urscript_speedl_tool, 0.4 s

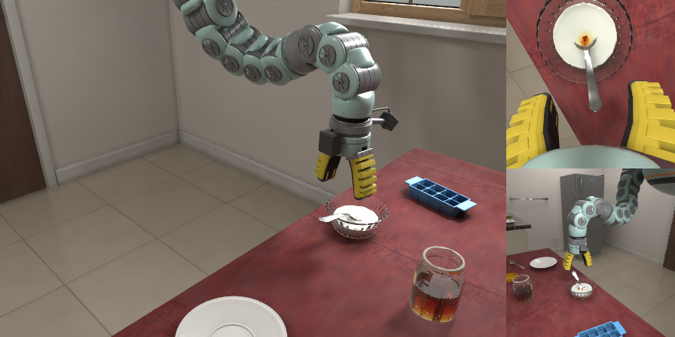R 158 368 678, -1 100 -2, 59 -1 -80, 63. Camera 482, 0 45 89, 100 1 0

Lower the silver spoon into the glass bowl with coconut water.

speedl(in_tool([-0.045, -0.003, -0.086, 0.01, 0.33, 0.01]), a=5)
rq_move(0)
